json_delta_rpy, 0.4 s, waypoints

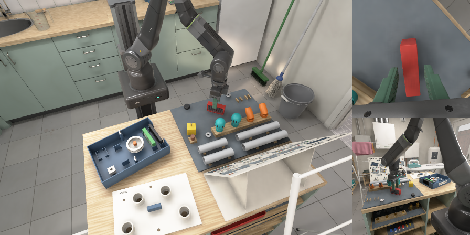R 438 291 68, 0 0 -100, -73 69 0, 38. Base. Camera 1084 -108 800, -64 19 -74, 33 94 -5

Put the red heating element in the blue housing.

{"arm": {"position": {"x": 0.5, "y": 0.3, "z": -21.0}}, "base": {"forward": -0.1, "left": -0.1, "turn_left": 0.0}}
